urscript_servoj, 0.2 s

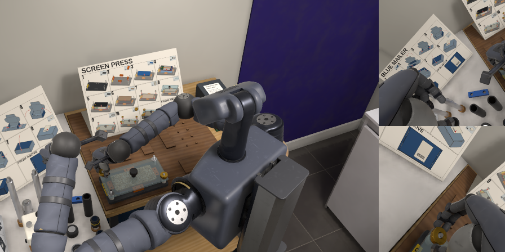R joints 77 -2 -92 91 41 -97 100, 498 114 68, 0 0 -100, 99 -16 0, 23, tips 12 27 124, 24 64 125, 6 66 125, -10 43 56, -22 42 51. L joints 128 84 -92 128 97 -84 32, 400 311 321, 0 0 -100, -97 25 0, 14, tips 15 -27 124, 15 -67 125, 6 -43 74, -10 -40 66, -21 -39 60. Torso joints 646. Base. Camera -383 739 1311, 46 -57 -68, -73 -67 7
servoj([1.3458, -0.0329, -1.5991, 1.5924, 0.7101, -1.6924, 1.7521]) # right
rq_move(193) # right
set_thumb([0.012, 0.027, 0.124]) # right
set_index([0.024, 0.064, 0.125]) # right
set_middle([0.006, 0.066, 0.125]) # right
set_ring([-0.010, 0.043, 0.056]) # right
set_little([-0.022, 0.042, 0.051]) # right
servoj([2.2264, 1.4737, -1.5974, 2.2382, 1.6871, -1.4654, 0.5533]) # left
rq_move(219) # left
set_thumb([0.015, -0.027, 0.124]) # left
set_index([0.015, -0.067, 0.125]) # left
set_middle([0.006, -0.043, 0.074]) # left
set_ring([-0.010, -0.040, 0.066]) # left
set_little([-0.021, -0.039, 0.060]) # left
set_torso([0.646])
set_base([0.000, 0.000, 0.0000])

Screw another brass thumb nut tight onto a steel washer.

servoj([1.3455, -0.0339, -1.5990, 1.5907, 0.7111, -1.6942, 1.7532]) # right
rq_move(177) # right
set_thumb([0.013, 0.023, 0.124]) # right
set_index([0.024, 0.067, 0.125]) # right
set_middle([0.006, 0.070, 0.125]) # right
set_ring([-0.011, 0.042, 0.056]) # right
set_thumb([0.015, -0.026, 0.124]) # left
set_middle([0.006, -0.043, 0.073]) # left
set_little([-0.021, -0.039, 0.059]) # left
set_base([0.000, 0.000, 0.0003])
